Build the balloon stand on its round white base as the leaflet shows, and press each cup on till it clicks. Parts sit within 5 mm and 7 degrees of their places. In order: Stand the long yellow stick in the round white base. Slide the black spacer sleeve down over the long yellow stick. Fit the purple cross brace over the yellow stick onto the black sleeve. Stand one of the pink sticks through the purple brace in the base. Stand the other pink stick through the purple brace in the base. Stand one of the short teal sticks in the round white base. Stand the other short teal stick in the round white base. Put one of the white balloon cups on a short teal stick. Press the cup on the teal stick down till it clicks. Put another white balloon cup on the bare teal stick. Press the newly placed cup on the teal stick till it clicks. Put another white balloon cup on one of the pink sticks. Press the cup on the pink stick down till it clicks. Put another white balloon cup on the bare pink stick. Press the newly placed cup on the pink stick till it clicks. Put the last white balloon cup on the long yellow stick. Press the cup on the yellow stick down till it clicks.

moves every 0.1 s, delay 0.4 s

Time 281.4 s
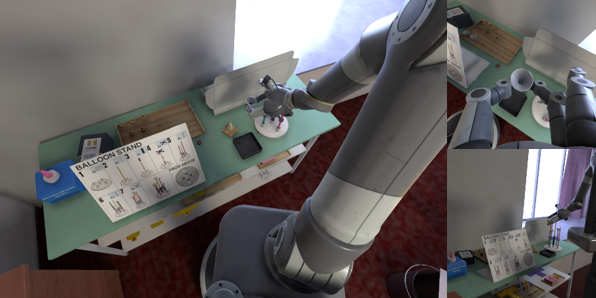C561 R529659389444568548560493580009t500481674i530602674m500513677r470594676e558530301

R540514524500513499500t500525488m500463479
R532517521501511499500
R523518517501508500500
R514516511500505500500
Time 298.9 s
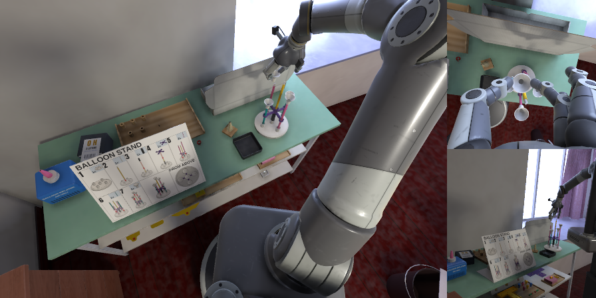C561 R554655425486595528585497553034t500471676i530594676m500528677r470595676e570544318

hold
hold
hold
hold
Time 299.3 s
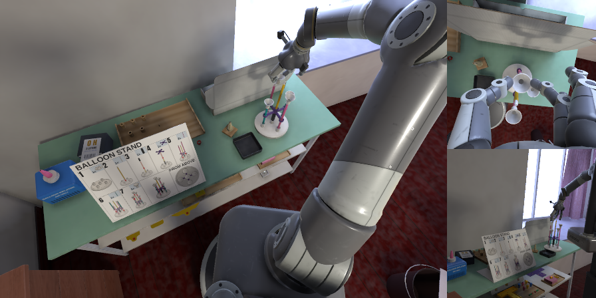C561 R558659427487595528585496552034t500471676i530594676m500528677r470595676e573547320

R498501501501500499500
R497502503
R496503504501500499500
R497503504501500499500
R497502504501500498500
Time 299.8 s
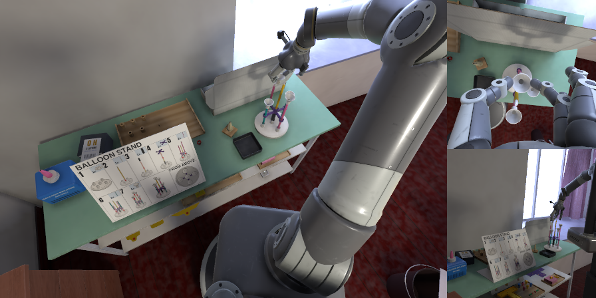C561 R558659427487595529586496552034t500471676i530594676m500528677r470595676e573547320

R496502504
R496503503501500499500
R500504501
R501505500
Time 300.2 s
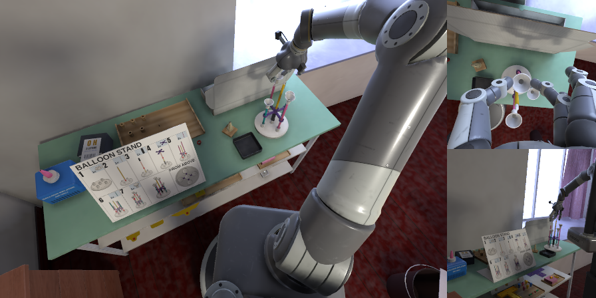C561 R557660428489595530585494552034t500471676i530594676m500528677r470595676e571547321

R500506500
R499506500
R500506500
R500505499
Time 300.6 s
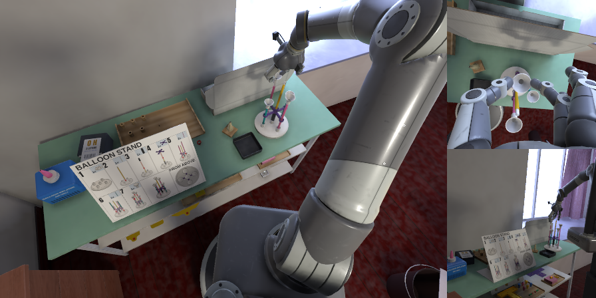C561 R556661429490595531585492552034t500471676i530594676m500528677r470595676e570548322

R500505499
R500504500
hold
hold
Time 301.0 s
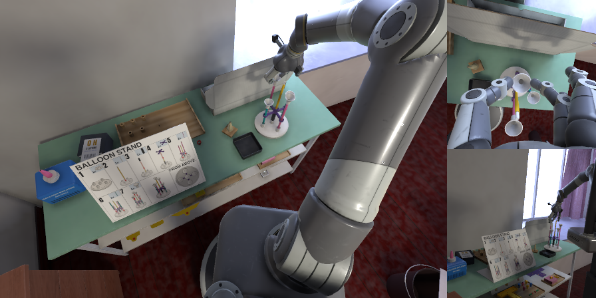C561 R556664430490595531585492552034t500471676i530594676m500528677r470595676e570549323

hold
Rt500504499m500494499
R500499500t500501500m500499500
Rt500498500m500501500
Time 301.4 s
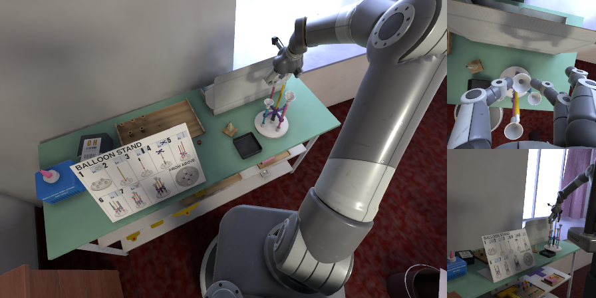C561 R556666429490595531585492552034t500471676i530594676m500528677r470595676e570549324

R500498500t500497500m500502500
R500495501499500502500t500496500m500503500
R501490501498500503500
R502488501498500503500t500497500i500507497m500501500r500507497
R502488501498500504500i500518490r500518490
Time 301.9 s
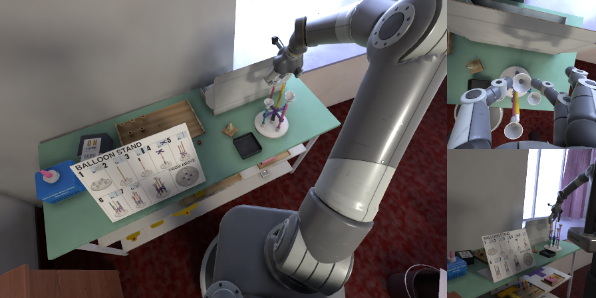C561 R556666429490595531585492552037t500470676i530594676m500530678r470595676e570549324

R501493500i500520488r500520488
Ri500518488r500518488
R500500500i500513491m500501500r500513491
Ri500509493r500509493
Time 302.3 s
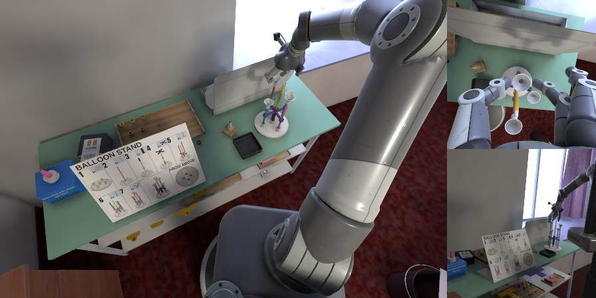C561 R556662430487595529586495552043t500466676i530596676m500532678r470596676e572549323

hold
hold
Rt500505500i500502499m500495500r500501499
Rr500501499
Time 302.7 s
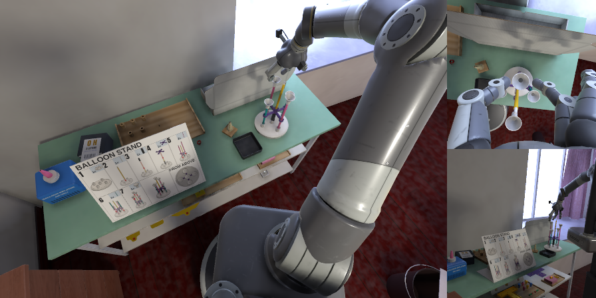C561 R556660430485595528586498552044t500465676i530619661m500533678r470620661e573550323

Rt500505500m500495500
Rt500505500m500495500
Rt500505500m500495500
Rt500505500m500495500
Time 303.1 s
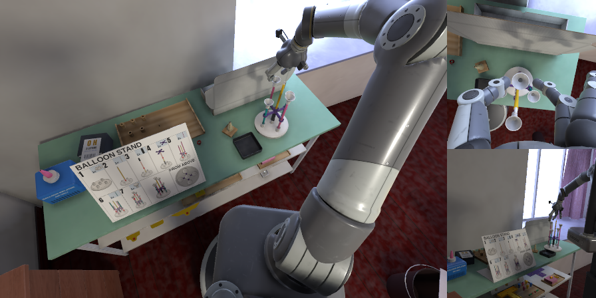C561 R556660430485595528586498552043t500466676i530624657m500532678r470624658e573550323

Rt500505500m500495500
Rt500505500m500495500
Rt500505500m500495500
Rt500505500m500495500
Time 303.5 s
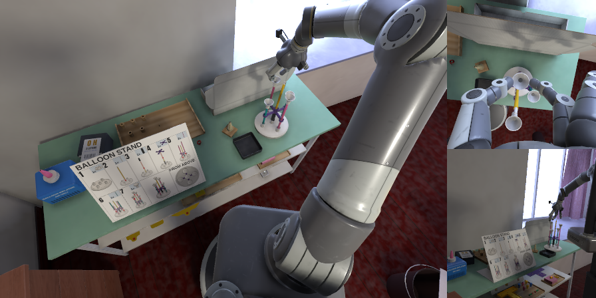C561 R556660430485595528586498552030t500472676i530624658m500526678r470625657e573550323

Rt500505500m500495500
Rt500505500m500495500
Rt500505500m500495500
Rt500505500m500495500
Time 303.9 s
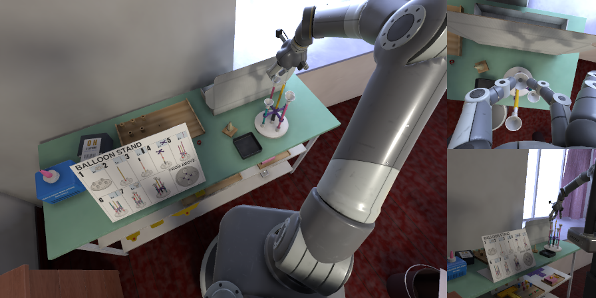C561 R556660430485595528586498552018t500478676i530624658m500520678r470625657e573550323

Rt500505500m500495500
Rt500505500m500495500
R500501500t500505500m500496500
R500502500t500506497i500499500m500489495r500498502e503503501
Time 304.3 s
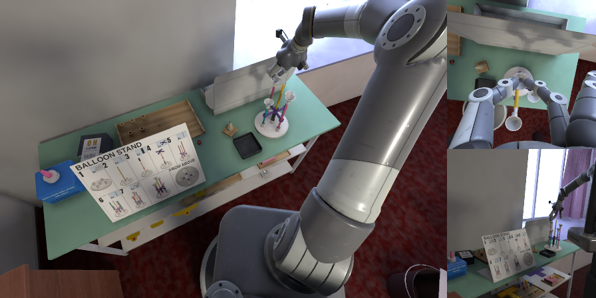C561 R556660430485595528586498552007t500484676i530624658m500514678r470625657e573550323

R501504500t500516492i500497503m500475486r500494505e503503502
R501506500t500512495i500489509m500481491r500493506e501503503
R499508500t500505498i500489508m500491496r500492506e501504504
R499509500t500501500m500496499r500492506e501504504
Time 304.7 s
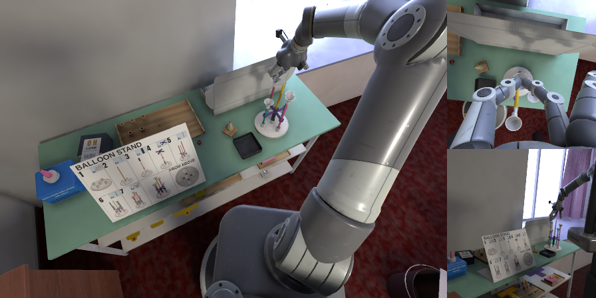C561 R556660430485595528586498552000t500488676i530624658m500509679r470625657e573550323

R500509500t500501499i500498501m500496499r500492506e501504504
R501512499499500499500t500510495i500500499m500482491r500493504e501505504
R500514499t500520489i500498501m500468481
R499515500t500526485i500494504m500461474r500494503
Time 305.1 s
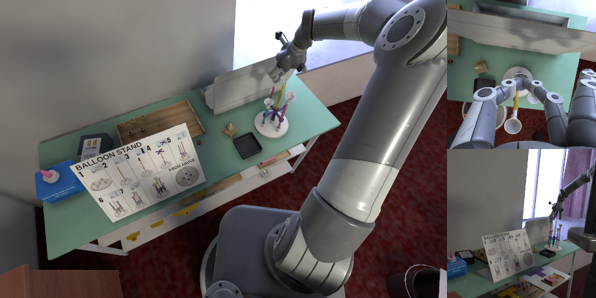C561 R556663430485595528586498552000t500490675i530614666m500508678r470618663e574551324

R500514499t500525486i500492505r500492505
Ri500492504m500461475
R500514499i500495503r500492504
Ri500495502
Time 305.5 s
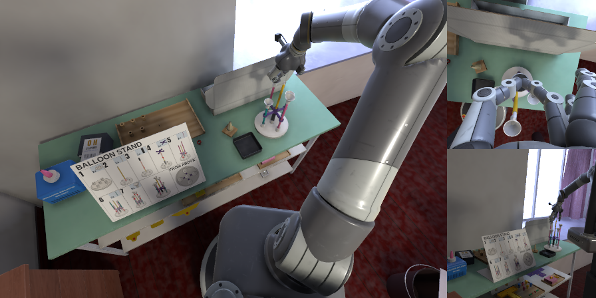C561 R557664431486595528585497552000t500490674i530609668m500507677r470608669e574552325

Ri500495502r500495502
R500505499t500520489i500499500m500467479r500501500
R500489500499500500500t500501497i500512493m500491493r500512493
R496479500t500480502i500522486m500520501r500520488
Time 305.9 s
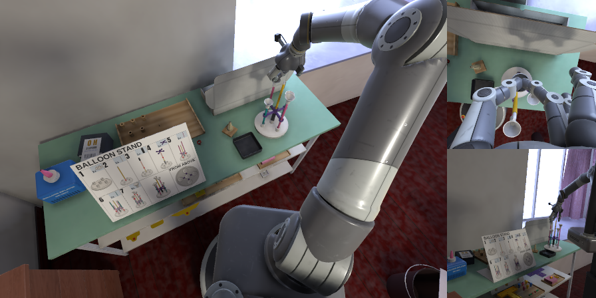C561 R557664431486595529585497552000t500491674i530601674m500507677r470600674e574552325

R490477495501500500500t500473502i500520487m500531502r500520487
R478486489t500473502i500513491m500529503r500514490
R465494486i500508494r500510492
R455499484499499499500i500506496
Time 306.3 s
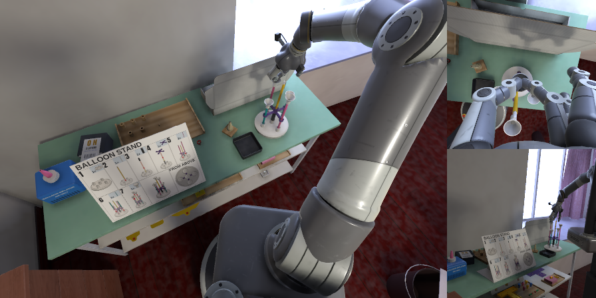C561 R557663430486595528585497552000t500490674i530600673m500507676r470600674e573551323

R451501482
R451502481
R452502482499500500500
R451503482e480494498
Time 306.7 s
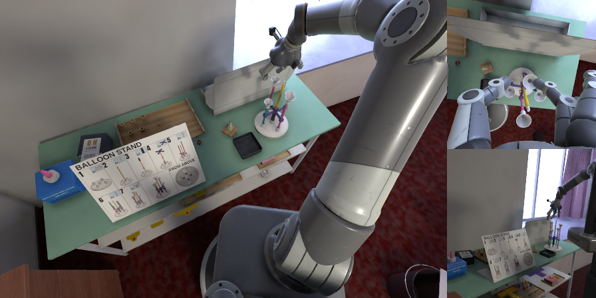C561 R547656426486595529586497552050t500463676i530621660m500536678r470621660e568545319

R451504482499499500500
R451504482
R451504483
R451505482499499499500
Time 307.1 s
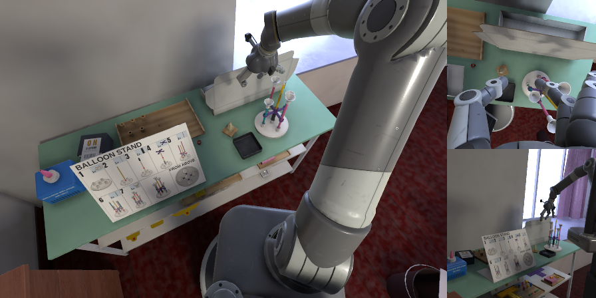C561 R526657418487595528585496552055t500460676i530624658m500538678r470624657e557540318

R452506482
R451507483
R451508483
R451509483499499499500
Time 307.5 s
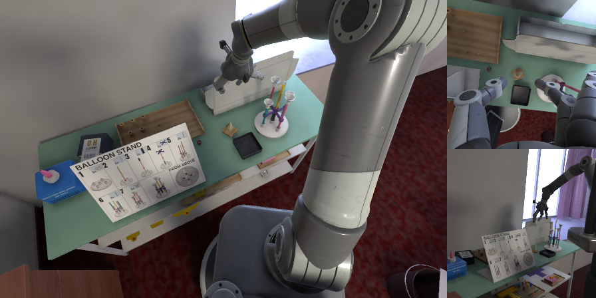C561 R504659410487595527585497553055t500460676i530624658m500538678r470624657e547538317

R452510483e475507505
R453513484499500499500
R454518484498500499500
R454520485498499499500
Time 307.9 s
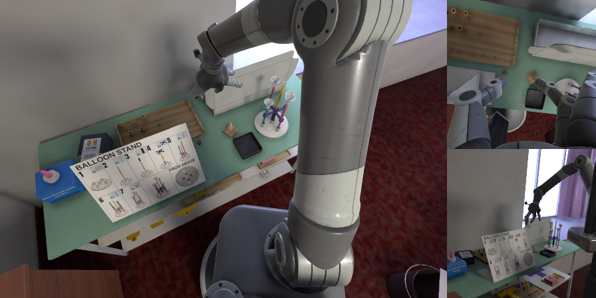C561 R482662403488596526584497553055t500460676i530624658m500538678r470624657e535538317

R454520485498499498500
R455519485498500498500
R454519485498500499500
R454520485
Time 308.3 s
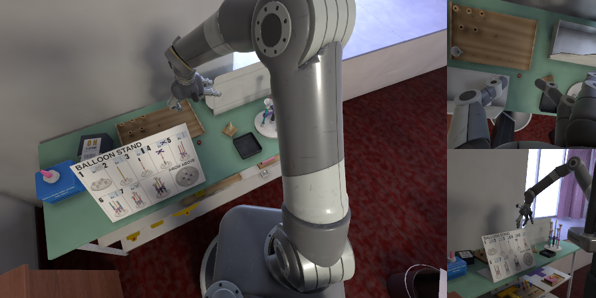C561 R461668395489597523584496554055t500460676i530624658m500538678r470624657e522543320

R455522485499500499500e469524504
R456523485
R456524485499499500500
R457525486
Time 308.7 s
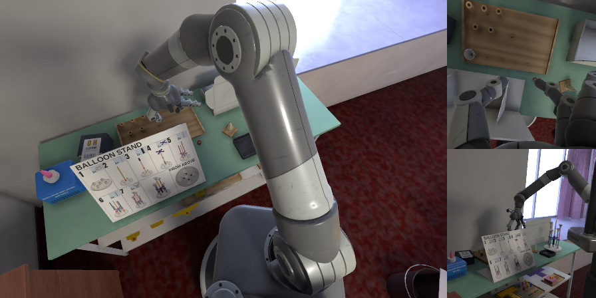C561 R441677389492598520584496555055t500460676i530624658m500538678r470624657e508551323

R458527486500500500500
R459528486500500500500
R460529487500499500500
R465527489500499500500
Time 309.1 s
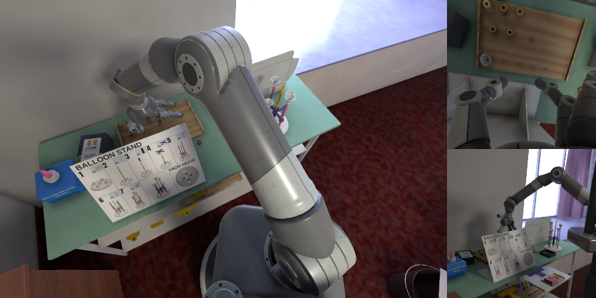C561 R421687382493598518583496555055t500460676i530624658m500538678r470624657e493563324

R472525491
R481520494
R489516496
R495509498
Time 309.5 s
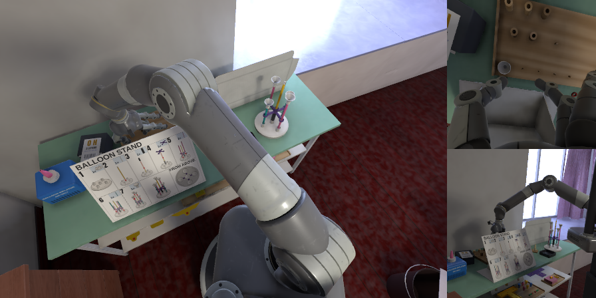C561 R403699376494598517583496555055t500460676i530624658m500538678r470624657e479578323

R498504499
hold
hold
hold
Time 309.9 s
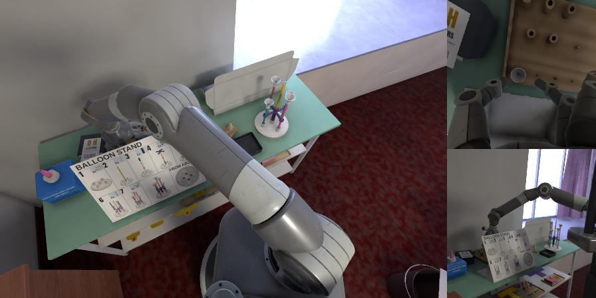C561 R394709373495598516583495556055t500460676i530624658m500538678r470624657e472590321

hold
R499508500
R499516501
R499520501
R499518501e499516505
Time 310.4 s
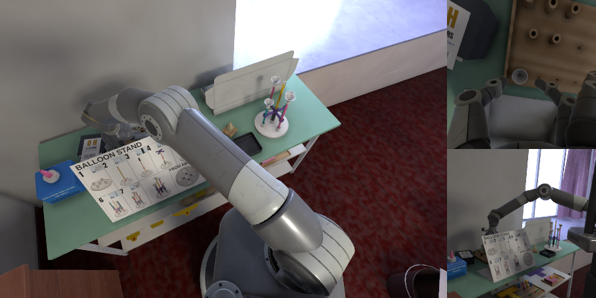C561 R393710373494598517583496556055t500460676i530624658m500538678r470624657e472591321

R500515500e501512504
R501511500
R500505499
R500501500500500500500
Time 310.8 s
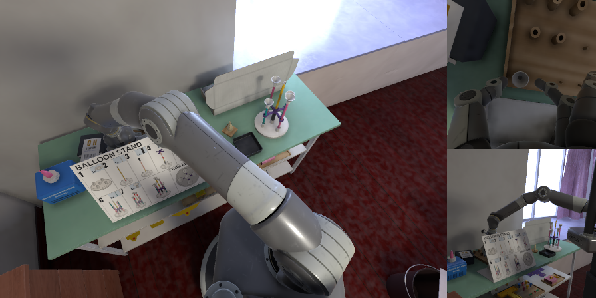C561 R393716373494598517583496556055t500460676i530624658m500538678r470624657e470595321

hold
R500500500
Rt500504500m500495500
Rt500505500
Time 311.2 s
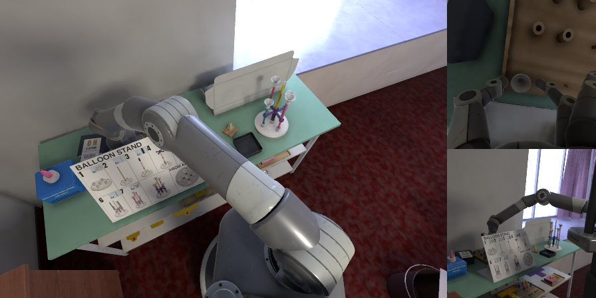C561 R393721373494598517583496556055t500460676i530624658m500538678r470624657e470599322

R500500500t500505500m500495500
Rt500505500m500495500
Rt500505500m500495500
Rt500505500m500495500
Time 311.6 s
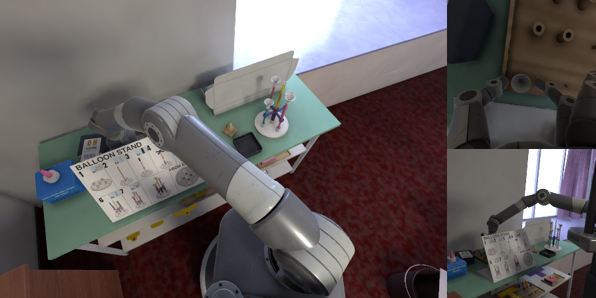C561 R392721373494598517583496556051t500461676i530624658m500536678r470624657e470600322

Rt500505500m500495500
Rt500501500m500498500
R500498500t500503499i500499500m500494498r500498502
R500490500t500506498i500496504m500489496r500493506
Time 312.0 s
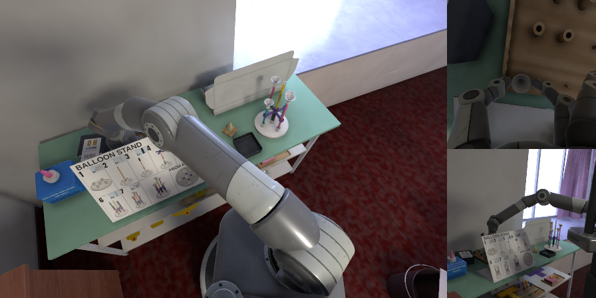C561 R392721373494598517583496556040t500467676i530624658m500530678r470624657e470600322

R501479500t500507498i500492506m500488496
R506472501t500507498i500492506r500492506
R512470502500501500500t500508498i500492506m500489497r500492506
R524468506500502500500i500492505r500492506
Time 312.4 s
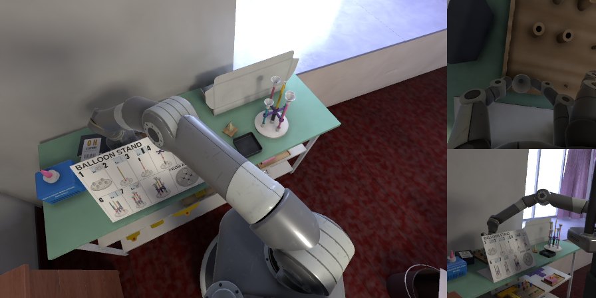C561 R392720373494598517583496556036t500468676i530621660m500528678r470623658e470600322

R535467509500503500500i500492505r500492505
R542468511499503500500i500493505r500492505
R545470512499503499500i500492505r500492505
R546473513499503499500i500496502r500492505
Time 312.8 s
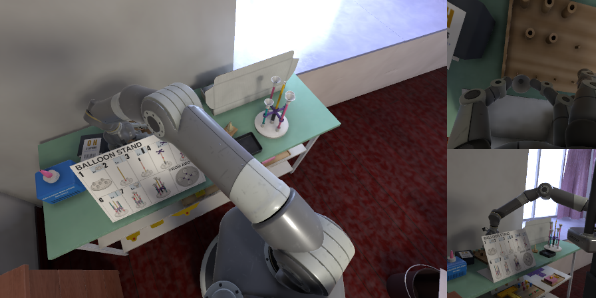C561 R396708374494598517583496555035t500469676i530612667m500527677r470613666e473590322

R547474512499503499500i500501499r500493504
R548476513500504499500i500500499r500496502e533472503
R548478513500504500500i500497501e533474502
R548479513499503500500e532476499
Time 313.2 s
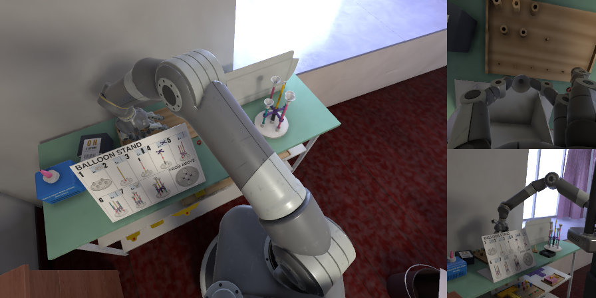C561 R414694379494598517586496551034t500469676i530602674m500527677r470603672e485571323

R549479514499503499500i500495502r500498500e531479498
R549479514499504499500
R548479513499504499500i500496502r500497501
R547477512500504499500
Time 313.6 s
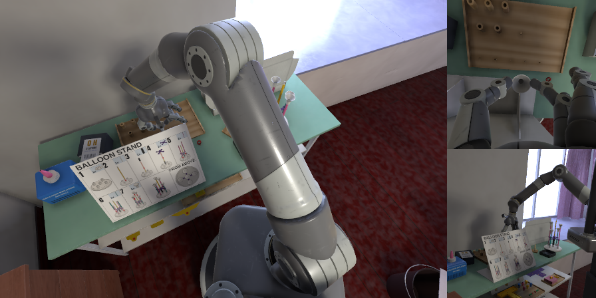C561 R435684384495598518588496547034t500469676i530600674m500527677r470598675e499558324

R546474512500503500500
R544471511499503500500
R543469511499504499500
R543468511500504499500
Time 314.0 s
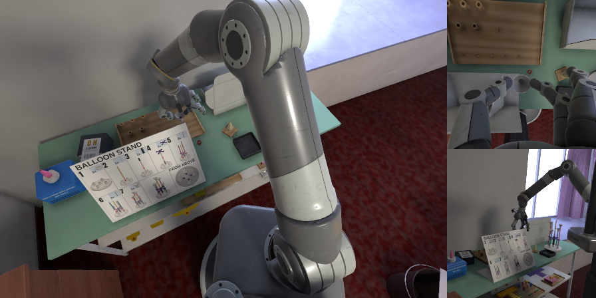C561 R457675390496598517591496542034t500469676i530596676m500527677r470595676e513548322

R543469510500503499500
R544470510499503500500e524488488
R545472511499504500500e523490489
R547475512500504500500
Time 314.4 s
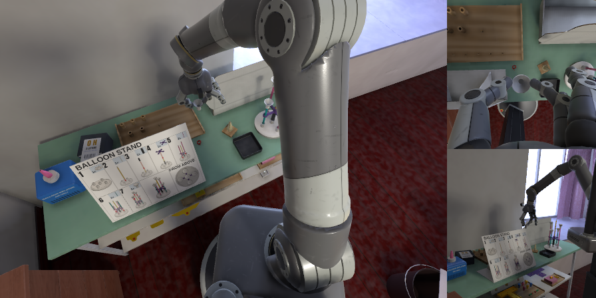C561 R476661395497598518593496537034t500469676i530595676m500527677r470594676e525540317

R548478511500503499500
R550482511499503499500
R551486512499504500500
R552490513500504500500
